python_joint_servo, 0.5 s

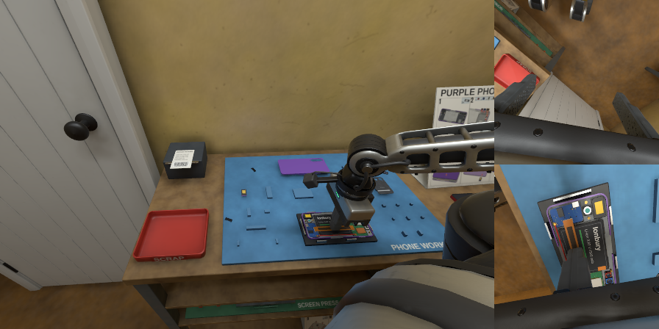R joints 66 105 -93 134 -104 67 -26, 232 -394 45, 0 0 -100, 84 -54 0, 0. L joints 115 47 -80 124 -60 102 -97, 300 150 305, 0 0 -100, 0 100 0, 110. Torso joints 415. Base. Head -35 39. Camera 110 -49 478, 63 -44 -64, -57 -82 0
right.servo_j([1.154, 1.831, -1.624, 2.330, -1.821, 1.168, -0.456])
right.gripper.move(0.000)
left.servo_j([2.003, 0.813, -1.400, 2.171, -1.041, 1.784, -1.699])
left.gripper.move(0.110)
torso.move(0.415)
base.move(0.000, 0.000, 0.000)
head.move(-0.611, 0.689)

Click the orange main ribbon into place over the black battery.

right.servo_j([1.131, 1.816, -1.652, 2.311, -1.851, 1.128, -0.450])
left.servo_j([2.003, 0.808, -1.401, 2.167, -1.041, 1.785, -1.698])
head.move(-0.609, 0.689)
